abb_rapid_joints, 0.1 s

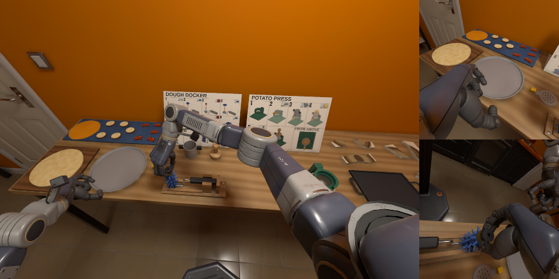R joints -5 75 -75 36 106 -89 -96, 501 73 145, 0 0 -100, -69 72 0, 24, tips 15 27 124, 24 66 125, 6 66 125, -10 40 66, -22 39 59. L joints 104 51 -100 116 41 -48 64, 465 314 170, 37 -49 -79, -81 -59 -1, 29, tips 16 -16 107, 16 -77 107, 6 -44 74, -10 -40 66, -22 -39 60. Torso joints 692. Base. Head -12 46. Camera 113 -15 695, 68 -15 -72, -21 -98 0
T_ROB_R: MoveAbsJ [-4.9,74.6,-75.3,35.9,106.0,-89.2,-96.1], vmax, fine, tool0;
T_ROB_R: g_MoveTo 24.1;
T_ROB_R: Set_thumb [14.7,26.7,124.2];
T_ROB_R: Set_index [23.7,65.6,125.2];
T_ROB_R: Set_middle [6.4,66.1,124.9];
T_ROB_R: Set_ring [-9.9,40.1,65.7];
T_ROB_R: Set_little [-21.5,39.5,59.3];
T_ROB_L: MoveAbsJ [104.2,51.1,-99.9,115.8,41.3,-48.1,63.9], vmax, fine, tool0;
T_ROB_L: g_MoveTo 29.4;
T_ROB_L: Set_thumb [16.1,-16.1,107.0];
T_ROB_L: Set_index [16.1,-77.5,107.4];
T_ROB_L: Set_middle [6.2,-43.6,73.9];
T_ROB_L: Set_ring [-9.7,-40.1,66.0];
T_ROB_L: Set_little [-21.6,-39.0,59.5];
Set_torso [691.9];
Set_base [0.0,0.0,0.0];
Set_head [-12.2,45.7];

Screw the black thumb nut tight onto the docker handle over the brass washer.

T_ROB_R: MoveAbsJ [1.1,72.7,-76.0,46.0,104.6,-81.5,-82.6], vmax, fine, tool0;
T_ROB_R: g_MoveTo 5.5;
T_ROB_R: Set_thumb [18.7,58.5,111.6];
T_ROB_R: Set_index [21.7,50.0,119.8];
T_ROB_R: Set_middle [5.4,52.4,118.9];
T_ROB_R: Set_ring [-9.9,40.1,63.2];
T_ROB_R: Set_little [-20.6,39.5,57.4];
T_ROB_L: MoveAbsJ [104.2,51.1,-99.9,115.9,41.2,-48.3,64.0], vmax, fine, tool0;
T_ROB_L: g_MoveTo 29.3;
T_ROB_L: Set_thumb [16.0,-16.2,107.1];
T_ROB_L: Set_index [16.1,-77.3,107.4];
T_ROB_L: Set_middle [6.3,-43.9,73.1];
T_ROB_L: Set_ring [-9.8,-40.0,66.0];
T_ROB_L: Set_little [-21.2,-39.4,59.4];
Set_base [0.0,-0.2,0.0];
